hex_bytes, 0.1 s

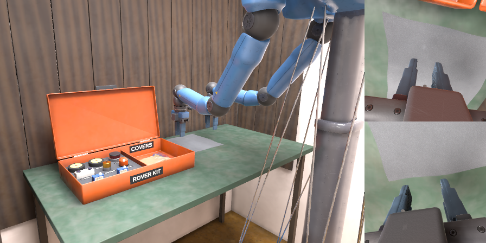R 173 402 1512, 1 100 0, -64 0 77, 50. L -10 401 1361, -1 100 0, -64 0 77, 28. Base. Camera 492, 0 24 97, 100 -1 0

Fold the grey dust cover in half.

80B85B85980080080076C81F85485B800800800785800800800
